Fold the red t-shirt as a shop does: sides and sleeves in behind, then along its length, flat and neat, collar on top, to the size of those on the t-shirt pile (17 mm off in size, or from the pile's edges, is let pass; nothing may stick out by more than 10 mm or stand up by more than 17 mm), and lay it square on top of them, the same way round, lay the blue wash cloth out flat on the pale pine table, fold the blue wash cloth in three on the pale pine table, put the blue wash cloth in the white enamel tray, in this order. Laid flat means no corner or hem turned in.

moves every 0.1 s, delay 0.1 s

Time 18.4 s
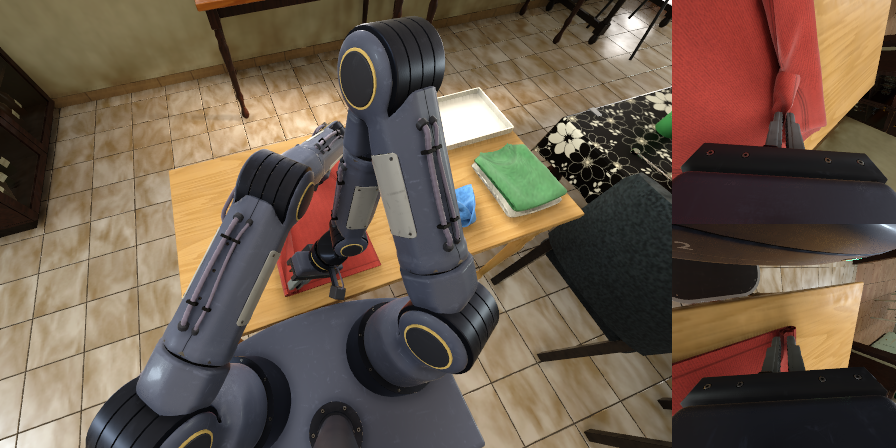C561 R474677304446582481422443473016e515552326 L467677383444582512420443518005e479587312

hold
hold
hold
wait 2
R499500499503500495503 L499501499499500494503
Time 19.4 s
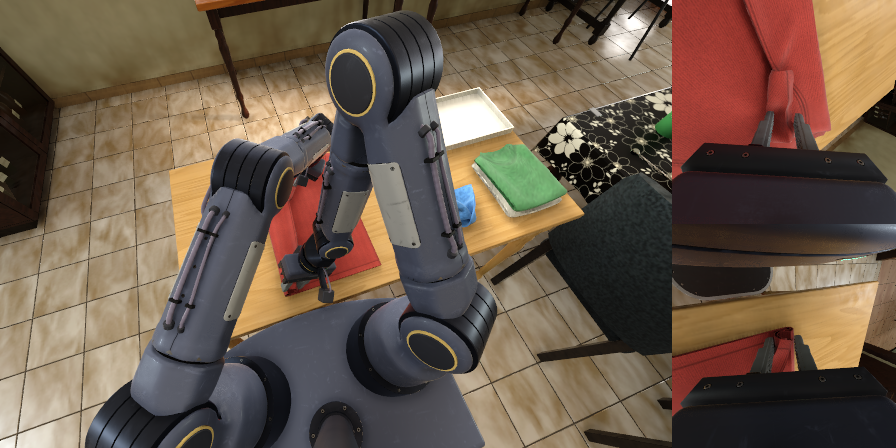C561 R474677304459590486415457470032e512548320 L466677383458590509412457519032e472583314

R502500500505500486503 L502501499497500485503
R503500500505500486500 L502501498497500485500
R503501500505500486504 L503501498497500485504
R504501500504500489500 L503501498497500488500
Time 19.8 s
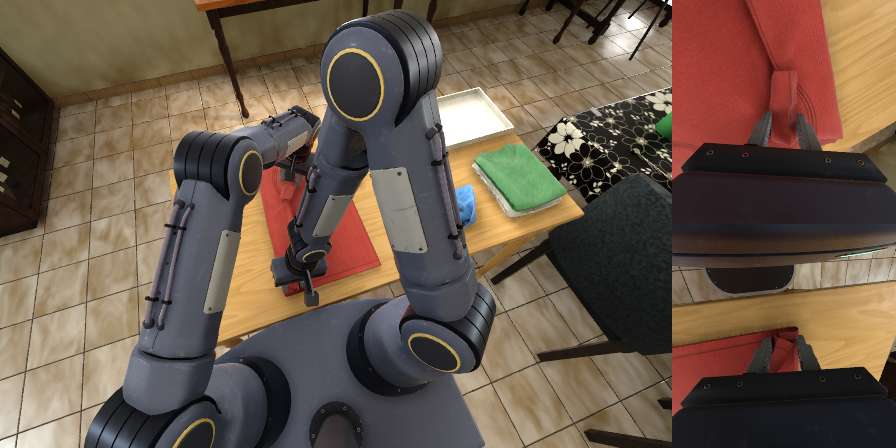C561 R475677305479597492408477468039e511546316 L467678383478597505405477521039e462580315

R504500500503500492504 L503500499498500491504
R506500501503500493500 L505500498499500493500
R507501501502500493500 L506500498499500494500
R507501502502500495500 L506500497499500495500
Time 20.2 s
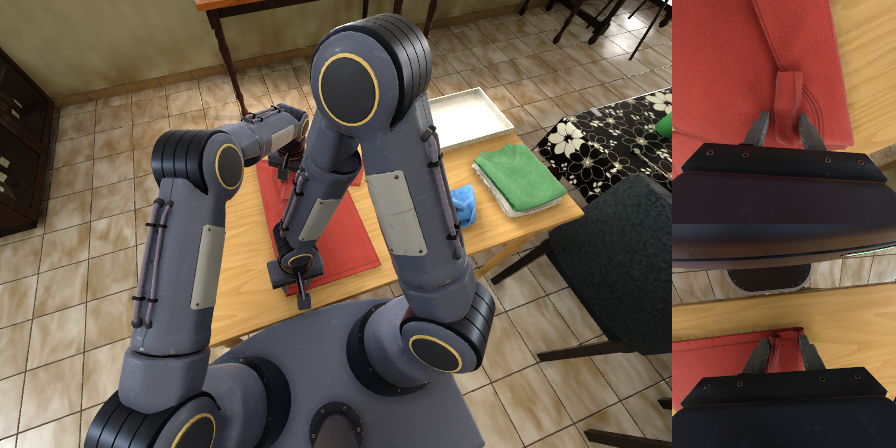C561 R477677305491600497406490467043e509546315 L469678382490600503403490521043e455580316

R507501502502500496503 L507500497499500496503
R507500501501500497500 L507499497499500497500
R508500501 L508499497
R509500502500500499500 L510500497500500498500
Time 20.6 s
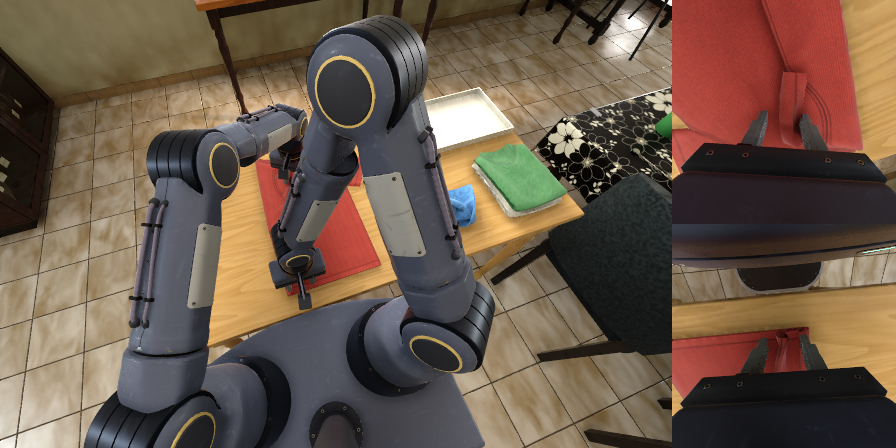C561 R480678306496600499406496467046e508546315 L471678382496600501402496521046e453580317

R510500503501500499500 L512500497
R510500503501500498500e504500503 L511499496500500499500
R510500503501500498503e505501504 L512499496499500499503
R510500502 L511499496
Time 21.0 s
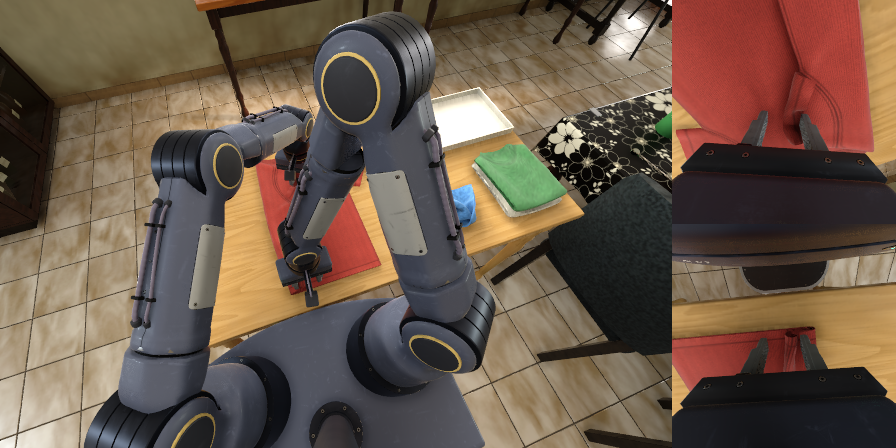C561 R484678308498600499406498467046e510545315 L476679381497600501402497522046e454580316

R511500503501500499504 L511499497500500498504
R510500503 L511498497
R510499503500500499500 L510498497500499499500
R510496502500500499500 L511496497500498499500
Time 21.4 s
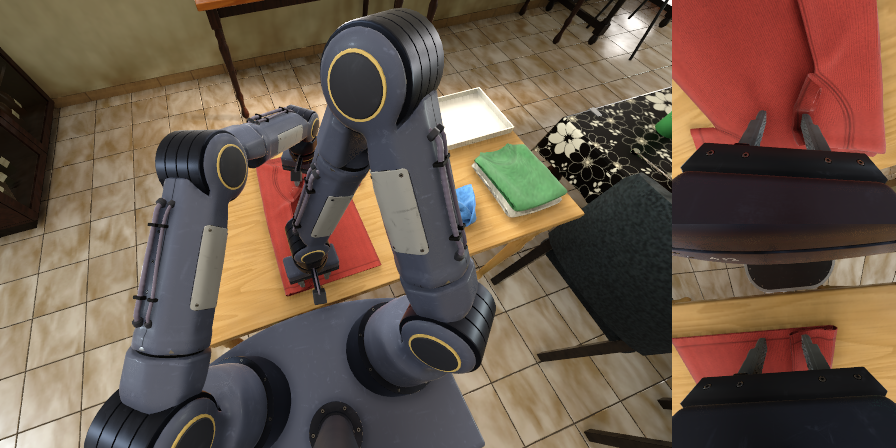C561 R488678309499600500406499467050e511545315 L480678380499600500402499521050e456580316

R510491502 L510493498500497499500
R510486502 L509488498500496500500
R511483504 L507485499500495500500
R514483505 L504483499500493500500
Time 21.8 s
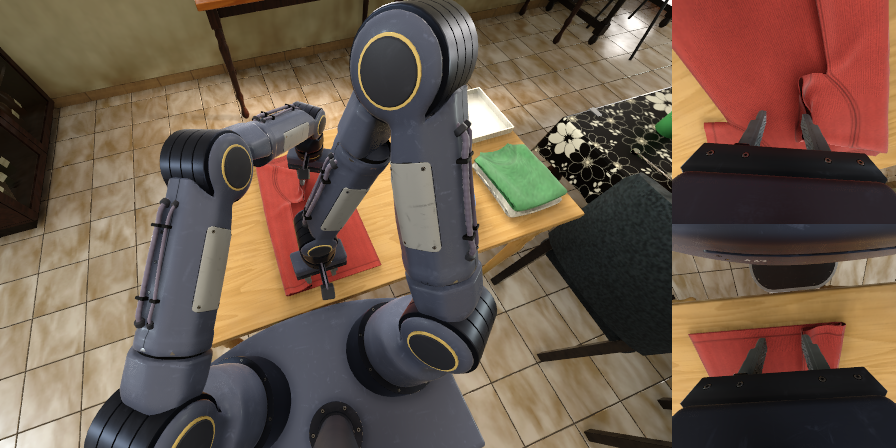C561 R492674311500600500406500467050e518543316 L484675379500600500401500517050e458579316

R517482506 L500481499500490500500
R518481508 L498478499500489500500
R520479511 L498476499500489500500
R523478514 L497473500500489500500
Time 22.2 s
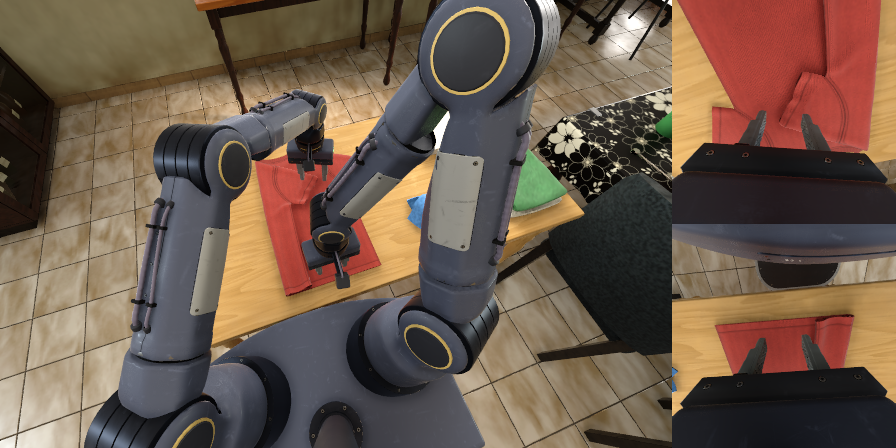C561 R499666314500600500406500467050e533539315 L485667379500600500400500503050e459575314

R525477515 L496471500500489500500
R527475516 L494467500500489500500
R527475517 L492467500500490500500
R518484511 L494478500500494500500
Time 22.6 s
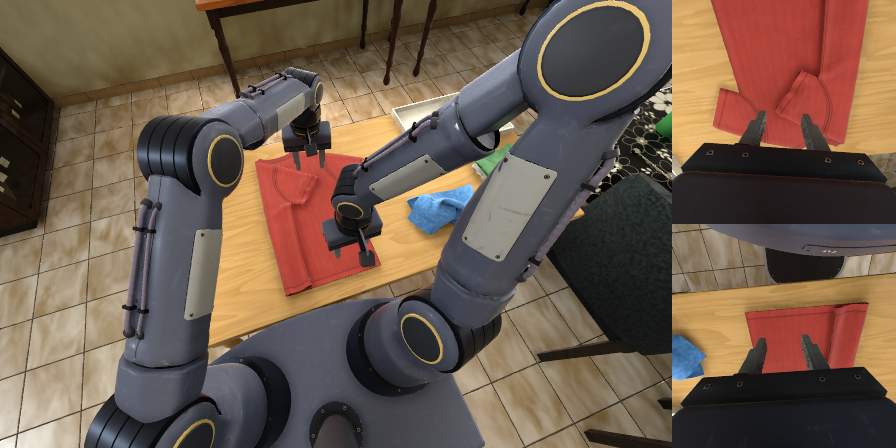C561 R510656321500600500406500467050e551535307 L483654380500600500401500487050e458569311

hold
R500499500
hold
hold
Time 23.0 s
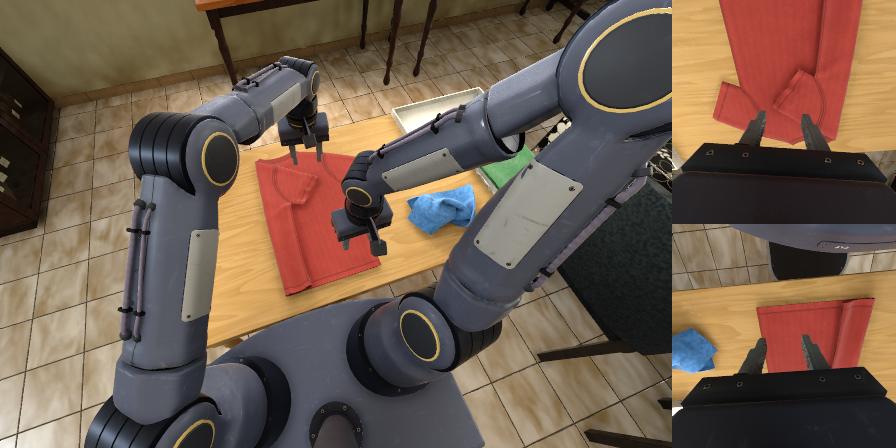C561 R513654323500600500406500467050e557534302 L482651380500600500401500484050e457567310

hold
L500499498
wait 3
R502500508500502500500 L495500499500504500503
R504500517500503500497 L490501500500508500504
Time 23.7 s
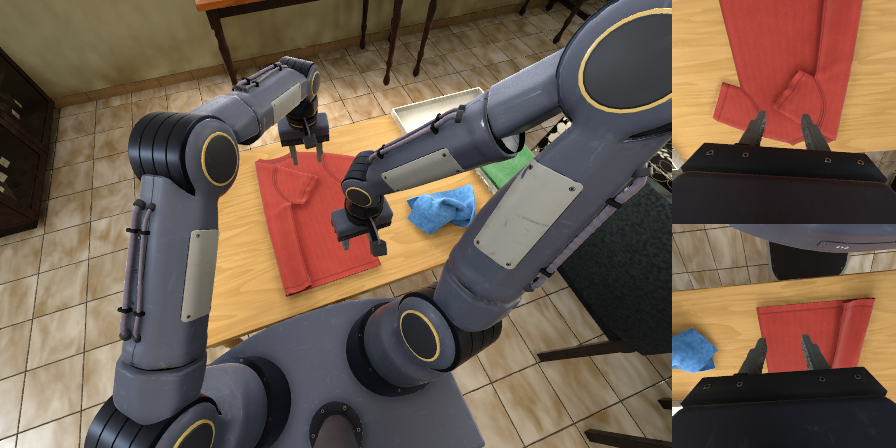C561 R513654323500600500406500467050e557534302 L482651380500600500401500484050e457567310

R506500523500504500500 L487502501500510500500
R506500524501505500500 L486503501500512500504
R507500527501506499500 L486503500500514500500
R507501529500506499500 L485503501500515500503
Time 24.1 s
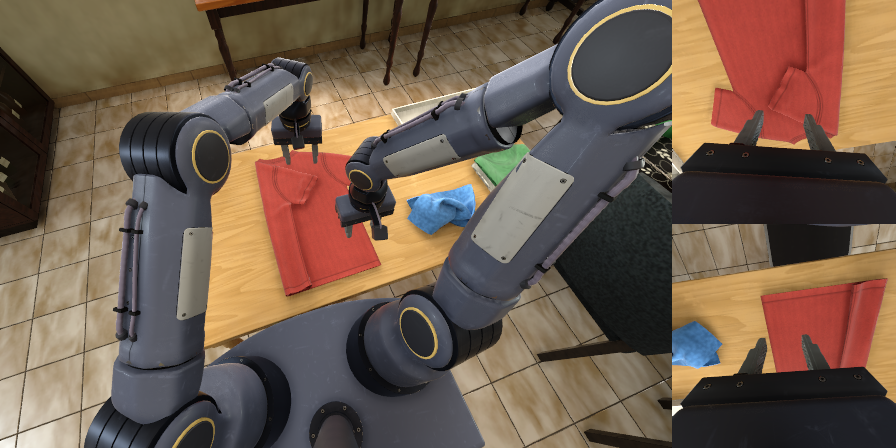C561 R515654332499600500404499472048e557535305 L477652380500600500400500498058e454567310

R507502532500506500500 L484504501500515500500
R507503532501506500496 L484504501500516500504
R507503533501507500500 L483505501500517500500
R506504533500507500500 L483506501501518500504
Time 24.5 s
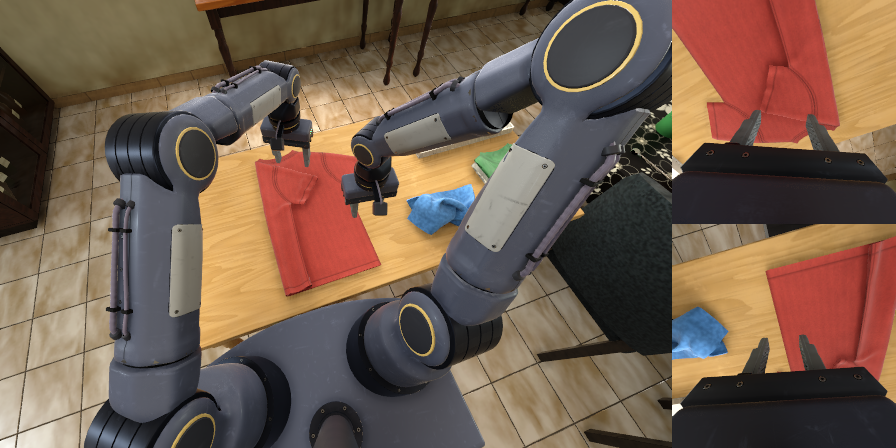C561 R518656347500600500402500482043e556538312 L470654381500600500403500523065e448568311

R505505533500507500500 L484508500501519500500
R505506533501508500496 L484508501500520500504
R504506532501508500500 L486508500500519500500
R502506532501508500500 L486509500500519500504
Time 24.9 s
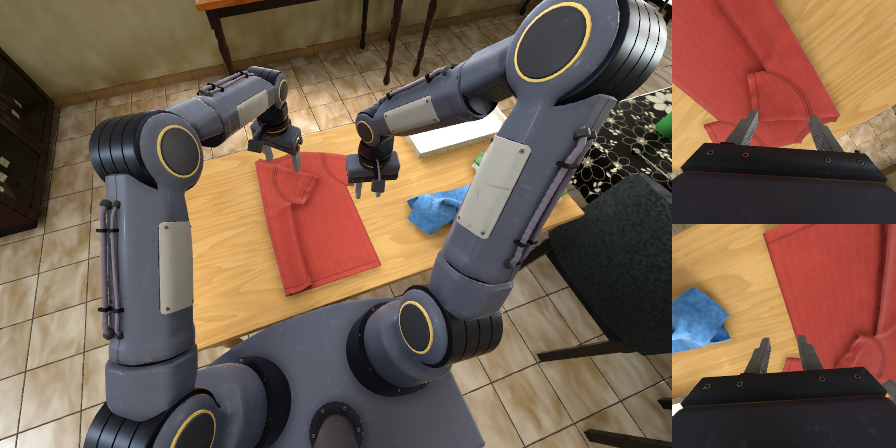C561 R520658359500600500400500491039e555542318 L465657382500600500411500546073e444569312

R500507531501508500500e496515522 L487509500500520500500
R499508529500508500497e496516521 L488509500500520500504
R498508527500508500500e494516520 L490509500500519500500
R497508526501508500500 L490510499500519500504
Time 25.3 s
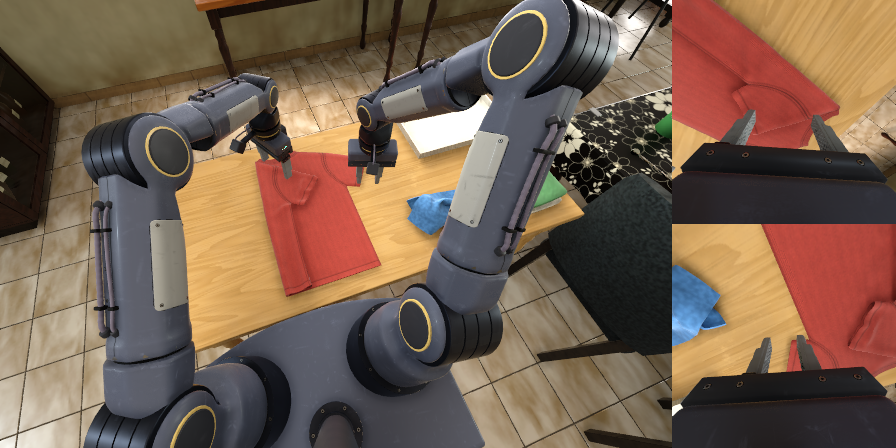C561 R521661372500600500400500503036e554548326 L459662382500600500428500569081e440572313

R496508525501507500500 L492510499500519500500
R495509523500505500497 L492510498500517500500
R494511522500504500500 L493510499500514500500
R494512519501504500500 L495510499500509500503
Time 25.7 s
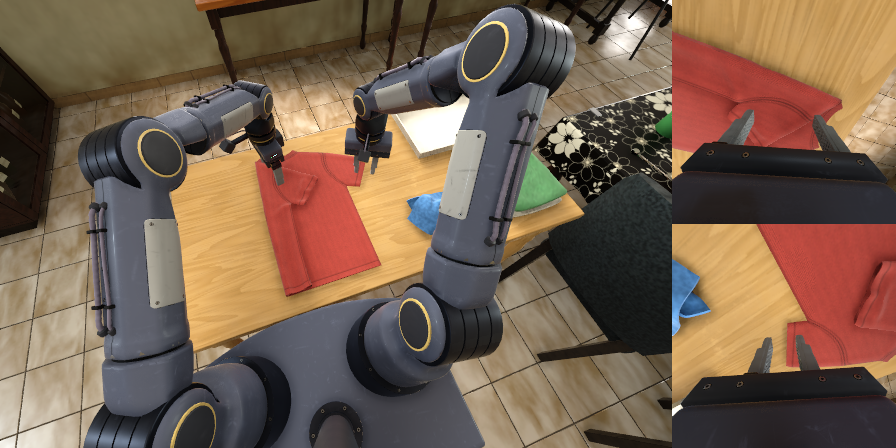C561 R519665383500600500401500513033e550554333 L456666382500600500448500586085e436574314

R495513517501504500500 L495511499501507500500
R495513516501503500500 L496511499501506500500
R496512515500503500500 L497510499500506500500
R496511513500503500497 L498509498500506500500
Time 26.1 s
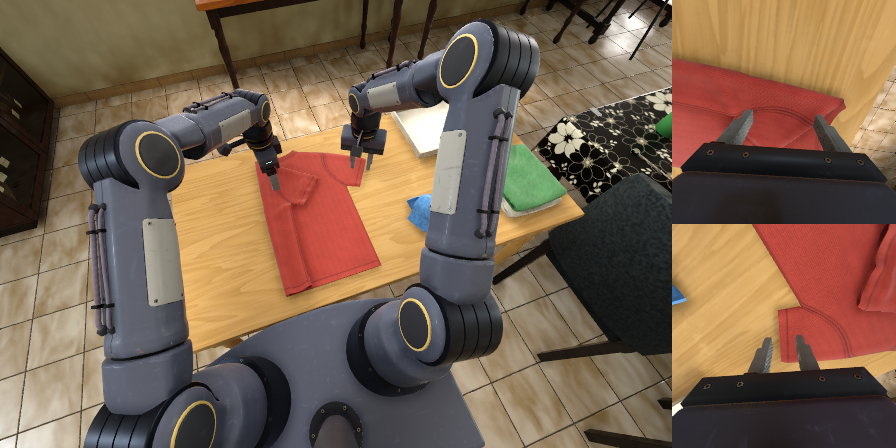C561 R517671392500600500402500518033e546562340 L454671383500600500460500592088e435577315

R496511511 L497508498500505500500
R496509508501502500500 L498507499500504500503
R497505504 L499504499
hold
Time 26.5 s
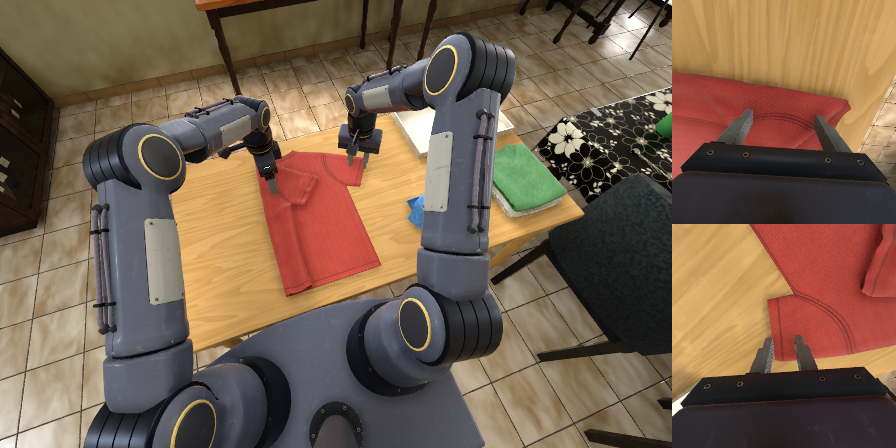C561 R516676396500600500402500521030e545566343 L453675382500600500466500594088e434579315

hold
hold
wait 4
R500498499
hold
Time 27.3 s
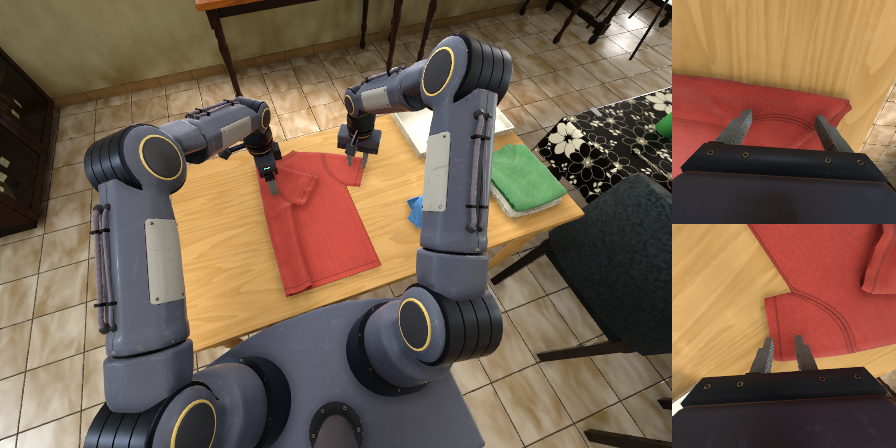C561 R516676397500600500402500522030e544566343 L453675382500600500466500594091e434579315

hold
hold
R500501499 L500501499
R500503499 L500503499
R500505499 L500505499
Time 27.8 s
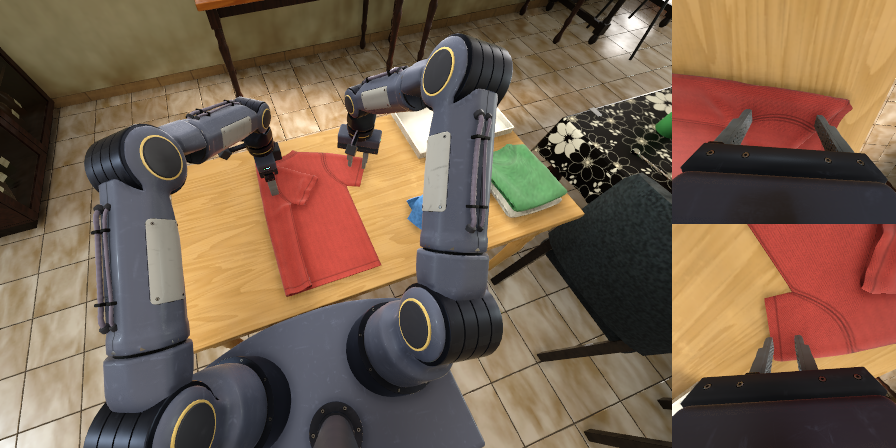C561 R516676397500600500402500522030e544566343 L453676382500600500466500594091e434580316

R499506499 L500505499
R499506499 L500505499
R500505499 L499504499
R500504499 L499504499
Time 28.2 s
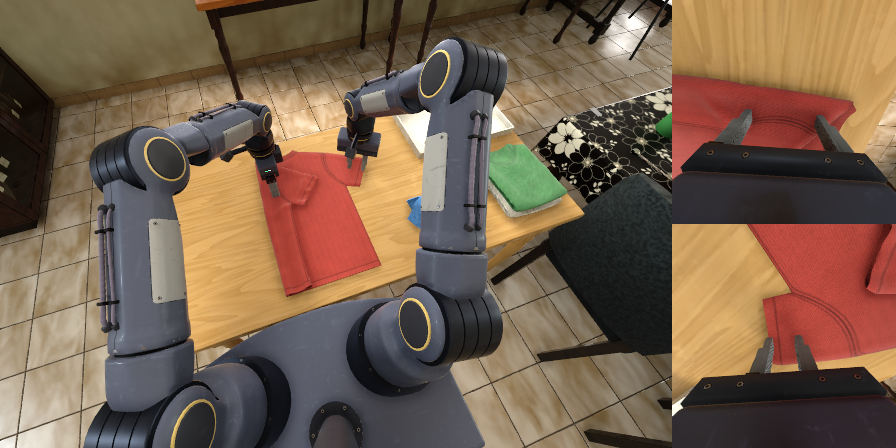C561 R516679397500600500402500522030e544568344 L453678382500600500466500594091e434581316

R500504499 L500504499
R500503499 L500504499
R500502499 L500503499500500500497
R500501499 L500502499
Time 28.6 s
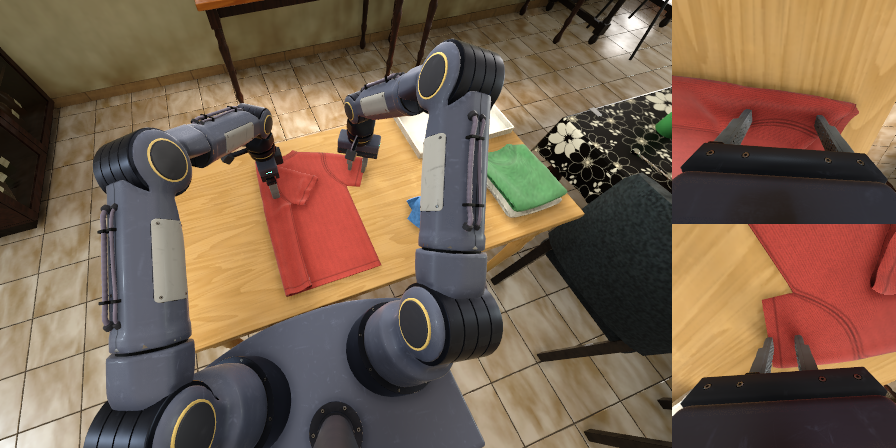C561 R516681397500600500402500522030e544569345 L453680382500600500466500594091e434582317

R500501499 L499501498
L498501498
L497500498500499500500
L497500498500498500500
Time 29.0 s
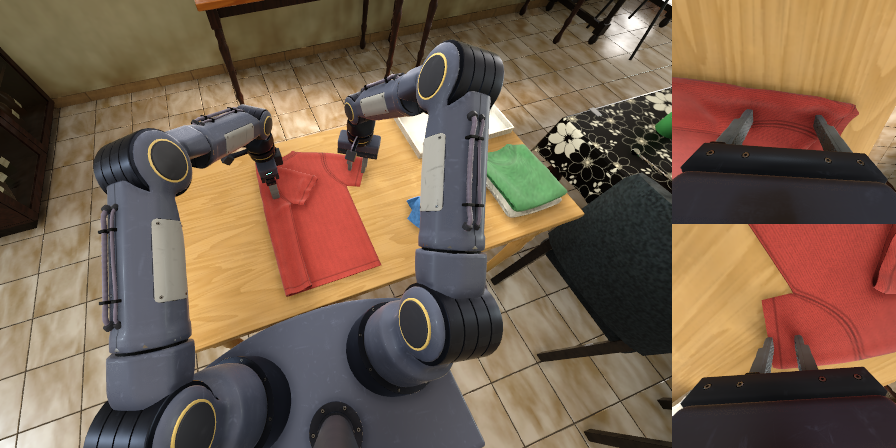C561 R516681397500600500402500522030e543569345 L453680382500600500466500594088e434582317

L496500498
L496500498500498500503
L496500497
L496500497500498500500
